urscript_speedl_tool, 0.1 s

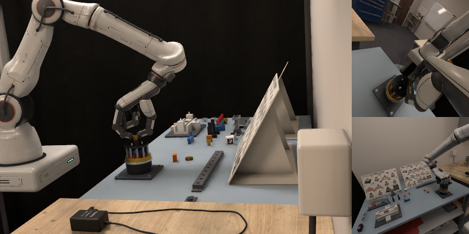R -162 313 1312, -5 100 -1, -100 -5 -9, 0, tips 21 51 154, 26 82 156, 9 62 90, -14 58 81, -31 59 73. Base. Camera 424, -2 19 98, 100 9 0

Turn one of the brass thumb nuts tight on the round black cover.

speedl(in_tool([0.000, -0.005, 0.000, 0.05, -0.09, 0.58]), a=5)
rq_move(255)
set_thumb([0.000, 0.000, 0.000])
set_index([0.000, 0.000, 0.000])
set_middle([0.000, 0.000, 0.000])
set_ring([0.000, 0.000, 0.000])
set_little([0.000, 0.000, 0.000])
set_base([0.000, 0.000, 0.00])
